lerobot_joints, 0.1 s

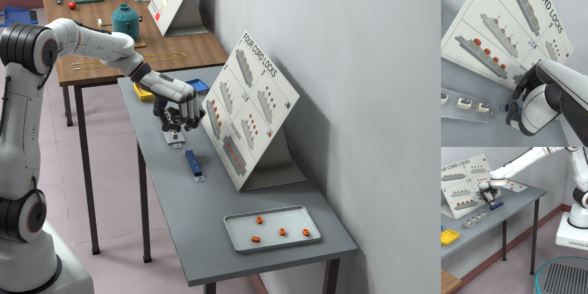R joints -35 17 102 -77 82 72, 603 159 60, 0 -28 -96, 76 -62 18, 0, tips 24 52 154, 27 81 157, 8 62 105, -14 57 93, -31 56 85. Torso joints 342. Base. Camera -268 -1226 1077, 49 68 -55, 82 -58 1
{"j1.pos": -34.9, "j2.pos": 17.4, "j3.pos": 101.9, "j4.pos": -77.2, "j5.pos": 82.4, "j6.pos": 71.6, "grip.pos": 0, "thumb_x.pos": 24.0, "thumb_y.pos": 52.3, "thumb_z.pos": 154.5, "index_x.pos": 26.6, "index_y.pos": 81.1, "index_z.pos": 156.9, "middle_x.pos": 8.3, "middle_y.pos": 61.5, "middle_z.pos": 105.1, "ring_x.pos": -14.0, "ring_y.pos": 57.0, "ring_z.pos": 93.4, "little_x.pos": -30.6, "little_y.pos": 55.5, "little_z.pos": 84.5, "t1.pos": 342.0, "forward.pos": 0.0, "left.pos": 0.0, "turn_left.pos": 0.0}

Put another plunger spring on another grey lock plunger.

{"j1.pos": -30.9, "j2.pos": 8.4, "j3.pos": 114.0, "j4.pos": -77.8, "j5.pos": 67.7, "j6.pos": 72.7, "grip.pos": 0, "thumb_x.pos": 24.2, "thumb_y.pos": 52.2, "thumb_z.pos": 154.5, "index_x.pos": 26.6, "index_y.pos": 80.8, "index_z.pos": 156.9, "middle_x.pos": 8.5, "middle_y.pos": 62.3, "middle_z.pos": 104.6, "ring_x.pos": -14.0, "ring_y.pos": 57.1, "ring_z.pos": 93.6, "little_x.pos": -30.4, "little_y.pos": 55.5, "little_z.pos": 84.5, "t1.pos": 342.0, "forward.pos": 0.0, "left.pos": 0.0, "turn_left.pos": 0.0}
